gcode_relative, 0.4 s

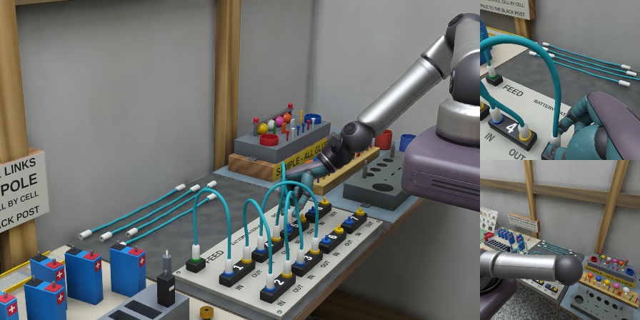R 447 0 83, -8 52 -85, 99 17 1, 4, tips 15 33 124, 15 59 126, 6 44 63, -10 42 57, -22 42 51. Base. Camera -197 1218 714, 51 -79 -35, -83 -55 3

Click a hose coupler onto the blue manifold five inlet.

G91 G1 X-0.8 Y3.2 Z-5.7 A0.0 B0.0 C0.0 S0.0
M100 (middle) 0.0 0.8 1.3
